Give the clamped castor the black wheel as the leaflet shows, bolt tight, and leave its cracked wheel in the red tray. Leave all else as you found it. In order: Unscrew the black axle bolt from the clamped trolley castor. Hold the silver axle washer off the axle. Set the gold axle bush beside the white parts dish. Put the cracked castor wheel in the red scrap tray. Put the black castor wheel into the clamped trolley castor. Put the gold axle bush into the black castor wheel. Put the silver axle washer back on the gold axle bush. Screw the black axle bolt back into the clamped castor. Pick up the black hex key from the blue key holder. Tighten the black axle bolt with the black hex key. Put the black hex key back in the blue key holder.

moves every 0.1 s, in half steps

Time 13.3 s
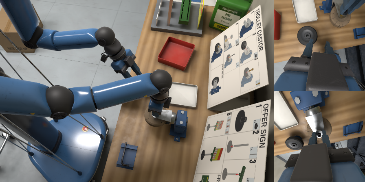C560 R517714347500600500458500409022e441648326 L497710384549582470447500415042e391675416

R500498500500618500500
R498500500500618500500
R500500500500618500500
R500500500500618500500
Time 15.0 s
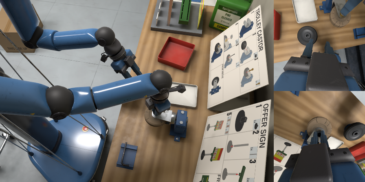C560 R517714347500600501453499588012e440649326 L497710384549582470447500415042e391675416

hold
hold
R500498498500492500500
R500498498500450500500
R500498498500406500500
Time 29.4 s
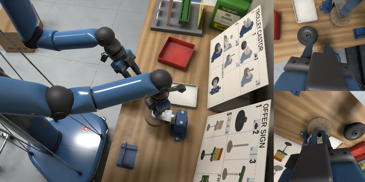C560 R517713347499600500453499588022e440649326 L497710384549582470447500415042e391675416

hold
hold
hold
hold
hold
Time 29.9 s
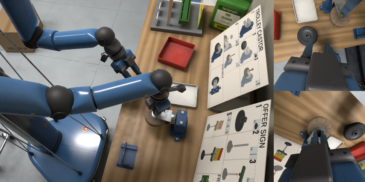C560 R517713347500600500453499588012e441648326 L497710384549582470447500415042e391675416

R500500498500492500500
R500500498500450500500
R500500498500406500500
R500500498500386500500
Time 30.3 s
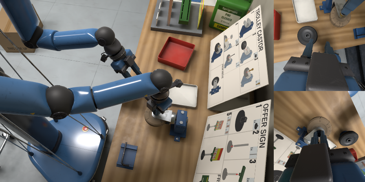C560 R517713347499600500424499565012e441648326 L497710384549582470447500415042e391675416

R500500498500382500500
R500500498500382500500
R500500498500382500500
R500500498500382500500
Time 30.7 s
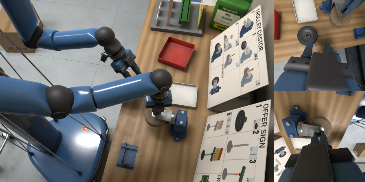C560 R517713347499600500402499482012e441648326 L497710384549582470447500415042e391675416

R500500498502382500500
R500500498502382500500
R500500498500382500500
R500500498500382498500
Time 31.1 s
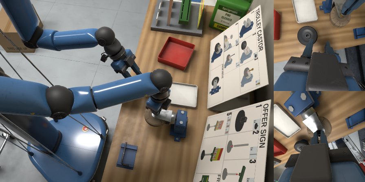C560 R517713347499600500453500412012e441648326 L497710384549582470447500415042e391675416

R500500498500382498500
R500500498500382500500
R500500498500382500500
R500500498500382500500
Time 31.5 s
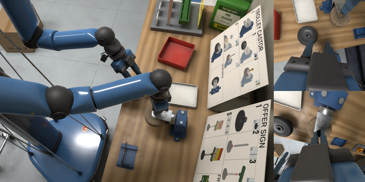C560 R517713347500600500539500408012e440649326 L497710384549582470447500415042e391675416

R500500498500382500500
R500500498500382500500
R500500498500382500500
R500498498500382500500
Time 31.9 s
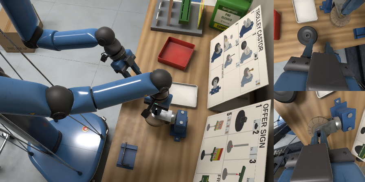C560 R517713347500600500596500473012e440649326 L497710384549582470447500415042e391675416

R500498498500380500500
R500498498500382498500
R500498498500382498500
R500498498500382500500
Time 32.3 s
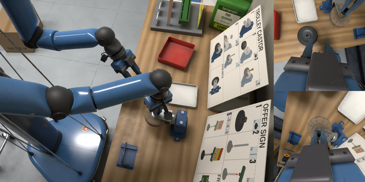C560 R517713347500600500581500559012e440649326 L497710384549582470447500415042e391675416

R500498498500382500500
R500498498500382500500
R500498498500390500500
R500500498500430500500
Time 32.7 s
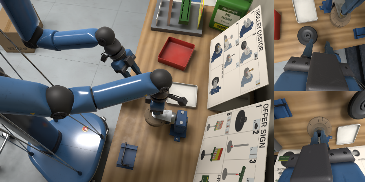C560 R517713347500600500507500600012e440649326 L497710384549582470447500415042e391675416

hold
hold
hold
R500500498500500500511
hold
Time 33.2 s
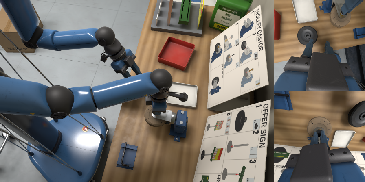C560 R517713347499600500496500600012e441648326 L497710384549582470447500415042e391675416

hold
hold
R500498500500528500500
R498498502500576500500
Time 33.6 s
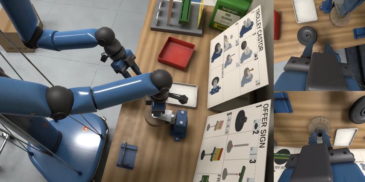C560 R517713346500600500512500599023e441648326 L497710383549582470447500415042e391675416

R498498502500608500500
R500500500500616500500
R500500500500618500500
R500500500500618500500
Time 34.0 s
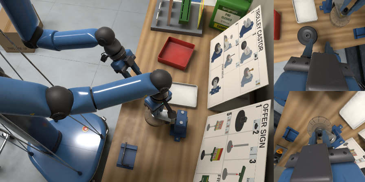C560 R517713347500600501584500554023e440649325 L497710384549582470447500415042e391675416

R500498500500618500500
R500498500500618500500
R500500500500618500500
R500500500500618500500
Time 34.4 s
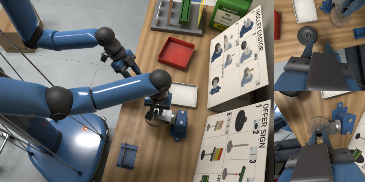C560 R517713346500600500595500468023e440649325 L497710384549582470447500415042e391675416

R500498500500618502500
R500498500500618502500
R500500500500618500500
R498500500498618500500
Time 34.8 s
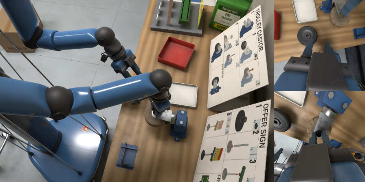C560 R517713346500600500534500406023e440649326 L497710384549582470447500415042e391675416

R498500500500618500500
R500498500500618500500
R500500500500618500500
R500498500500618500500
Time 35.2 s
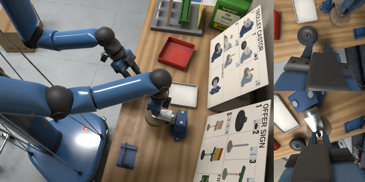C560 R517713347500600500448500415023e440649326 L497710384549582470447500415042e391675416

R500500500500618500500
R500500500500618500500
R500500500500618500500
R498500500500618500500
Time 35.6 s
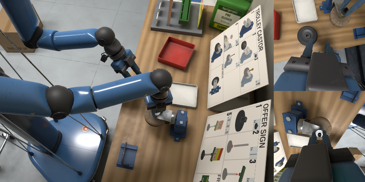C560 R517713347500600500401500488023e441648326 L497710384549582470447500415042e391675416

R498498500500618500500
R500500500500618500500
R500500500500618500500
R500500500500618500500
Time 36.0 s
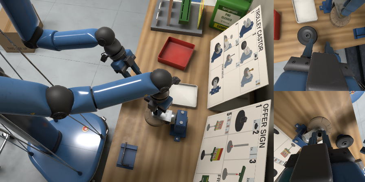C560 R517713347499600500428499570023e441648326 L497710384549582470447500415042e391675416

R500500500500592500500
R500498500500544500500
R500498500500512500500
hold
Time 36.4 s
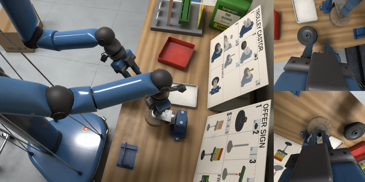C560 R517713347499600500453499588023e441648326 L497710384549582470447500415042e391675416

hold
R498500500500498500478
hold
hold
hold
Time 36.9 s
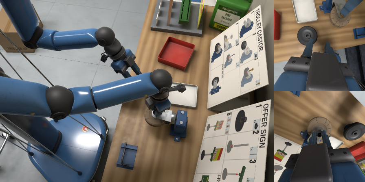C560 R517713347499600500453499588023e440649326 L497710384549582470447500415042e391675416

hold
hold
R500500500500474500500
R500498500500426500500
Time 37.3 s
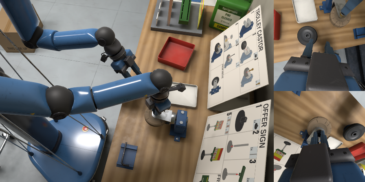C560 R517713347499600500446499584012e440648326 L497710384549582470447500415042e391675416

R500498500500394500500
R500498500500384500500
R500498500500382500500
R500498500502382500500
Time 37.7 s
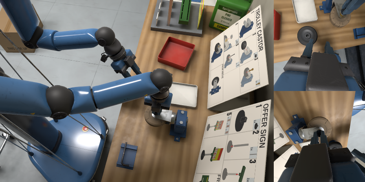C560 R517713347499600500401499515012e441648326 L497710384549582470447500415042e391675416

R500498500502382500500
R500498500500382500500
R500498500500382500500
R500498500500382500500
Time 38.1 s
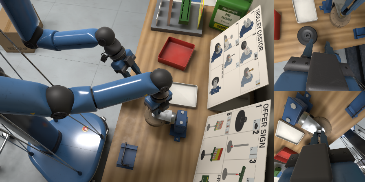C560 R517713347499600500426499432012e441648326 L497710384549582470447500415042e391675416

R500498500500382500500
R500498498502382500500
R500498498502382500500
R500498498500384500500
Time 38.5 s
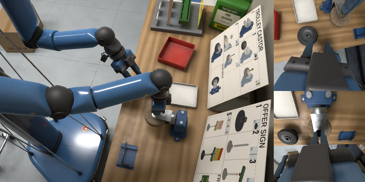C560 R517713347500600500507500400012e440649326 L497710384549582470447500415042e391675416

R500498498500382498500
R500498498500382498500
R498498498500410500500
R500496498500456500500
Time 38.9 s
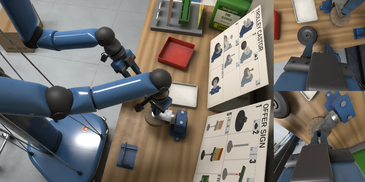C560 R517713347500600500577500436012e440649326 L497710384549582470447500415042e391675416

R500496498
hold
hold
hold
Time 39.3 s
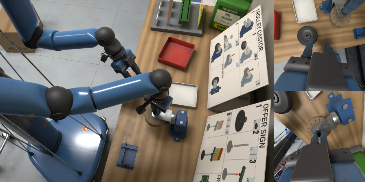C560 R517712346500600500580500440012e440649325 L497710384549582470447500415042e391675416

hold
hold
R500498502
hold
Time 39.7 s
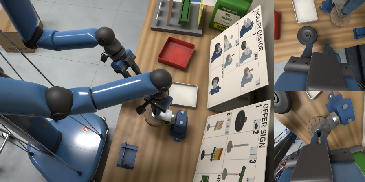C560 R517712346500600500580500440012e440649325 L497710384549582470447500415042e391675416

R500498502
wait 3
R498500500500500500530
hold
hold
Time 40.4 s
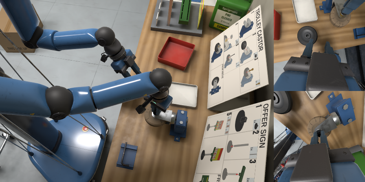C560 R517712347500600500580500440012e440649326 L497710384549582470447500415042e391675416

R500498500
hold
hold
R500502500
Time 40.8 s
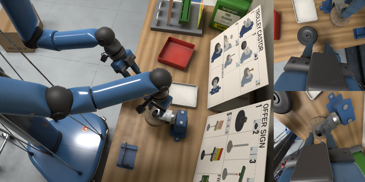C560 R517712347500600500580500440042e440649326 L497710384549582470447500415042e391675416

R500506500
R500510500
R500514500
R500516500
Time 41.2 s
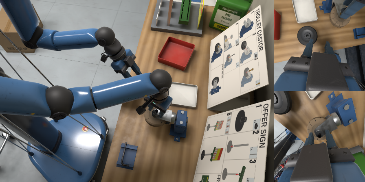C560 R517714347500600500580500440042e440649326 L497710384549582470447500415042e391675416

R500512500
R498506500
hold
hold
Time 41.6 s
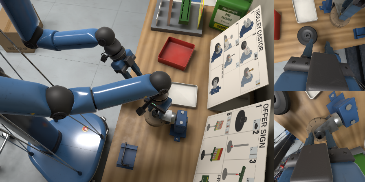C560 R517716347500600500580500440042e440649326 L497710384549582470447500415042e391675416

R500500500
hold
R500500500500500500460
R500500500500500500460
R500500500500500500460
R500498500
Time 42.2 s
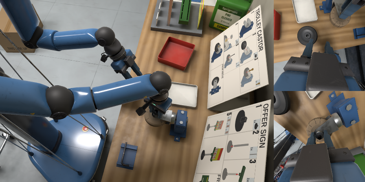C560 R517716347500600500580500440030e440649326 L497710384549582470447500415042e391675416

R500498500500500500469
hold
R500496500
R500492500
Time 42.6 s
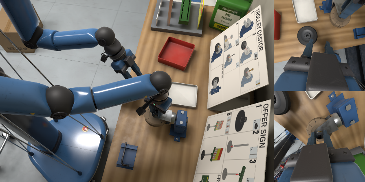C560 R517716347500600500580500440029e440648326 L497710384549582470447500415042e391675416

R498480500
R498464498
R500446500
R500436500500500498500
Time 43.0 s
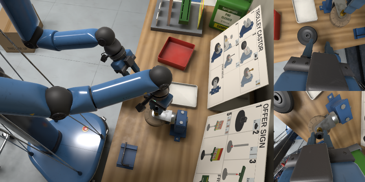C560 R517706347501600501580500440029e440649326 L497710384549582470447500415042e391675416

R498430496501506492500
R493428491506512479500
R488428485511518469500 L501498494
R482428478514526460500 L506498483500498500500
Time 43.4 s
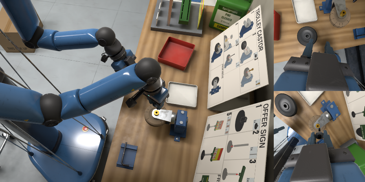C560 R516691344519598505572489431029e432656323 L498710383549582470447500415042e391675416

R479426472516532456500 L513496469502494502500
R472420467519538454500 L522494445502488502500
R466422461522542458500 L534494424500482502500
R461450458523544467500 L543494407500476502500
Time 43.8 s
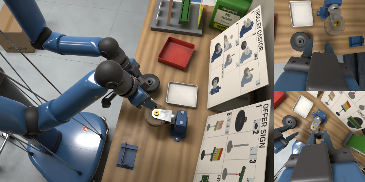C560 R509674337552585508544482412029e415667318 L504709369550583476457500410042e400675415

R459490456522544482500 L546492401500474500500
R457538454520544496500 L542490405500472498500
R453570455517542506500 L538492418498474498500
R454578461513538511500 L526494441498480498500
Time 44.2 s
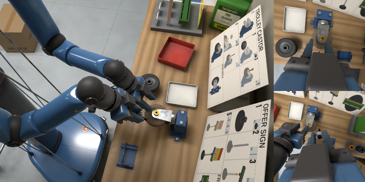C560 R499684327555584503513495401029e400672313 L513707350555582486475500403042e415674405

R458572466511534511500 L515496466500488498500
R469552477507524509500 L507496485
R480532486505514506500
R491514493502508502500 L500500502498500500500
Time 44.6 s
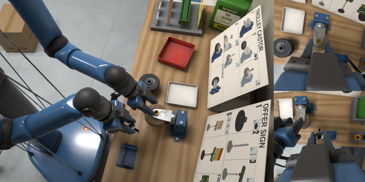C560 R493694322550587499497500400029e392674311 L514707347556582488479501402042e419673401

hold
R500498502
hold
hold
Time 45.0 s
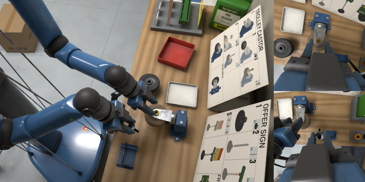C560 R493694322550587498496500400029e391674311 L514707347556582488479500402042e418673401

L502506500
L508514499
L514522499
L520526496
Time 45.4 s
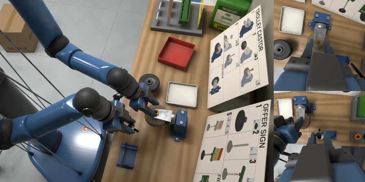C560 R493694322550587498496500400029e391674311 L516711347556582488479500402042e419672401

L520528496
L516524496
L510516499
L506508499
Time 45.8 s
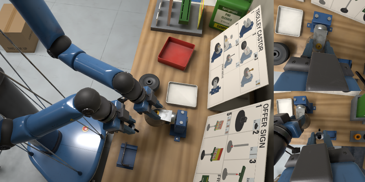C560 R493694322550587498496500400029e391674311 L520716346556582488479500402042e422672400

hold
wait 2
L500500500500500500460
L500500500500500500460
L500500500500500500460
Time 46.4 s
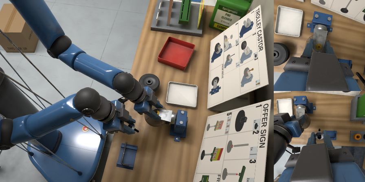C560 R493694322550587498496500400029e391674311 L520716346556582488479500402036e422672399

hold
L500498500500500500471
hold
L500496500
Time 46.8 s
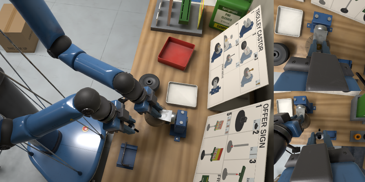C560 R493694322550587498496500400029e391674311 L520716346556582488479500402021e422672399

L498492500
L498480500
L498466500
L501456506
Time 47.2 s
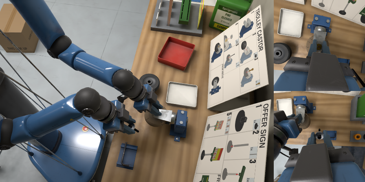C560 R493694322550587498496500400029e391674311 L520710346556582488479500402021e422671399

L504454520
L508468539
L512492561
L515520571
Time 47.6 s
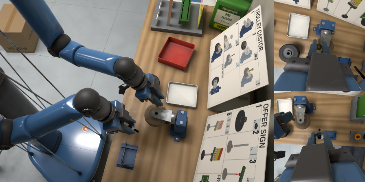C560 R493694322550587498496500400029e391674311 L522706356556582488479500402021e422672402

L518546575
L515562565
L509568551
L505566534
